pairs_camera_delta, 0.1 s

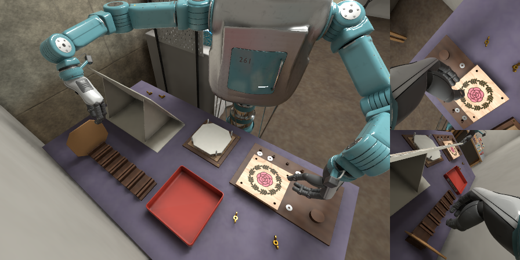R -341 -47 645, -20 71 68, 79 52 -31, 18, tips 15 30 125, 21 63 125, 4 63 126. L 309 165 578, -56 11 82, -57 -77 -29, 24, tips 15 -27 125, 21 -66 125, 4 -66 125. Base. Camera 656, -3 -64 -77

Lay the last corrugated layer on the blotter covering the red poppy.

R: position x=-49 y=-9 z=+11 rotation rx=-6.3 ry=+0.5 rz=-0.8 grip=+1 thumb thumb_x=+0 thumb_y=-1 thumb_z=+0 index index_x=+0 index_y=+1 index_z=+1 middle middle_x=+0 middle_y=+0 middle_z=+0 | L: position x=+0 y=+0 z=+0 rotation rx=-0.1 ry=+0.1 rz=+0.0 grip=-1 thumb thumb_x=+0 thumb_y=+0 thumb_z=+0 index index_x=+0 index_y=+0 index_z=+0 middle middle_x=+0 middle_y=+0 middle_z=+0 | base forward=+0 left=+0 turn_left=+0.0
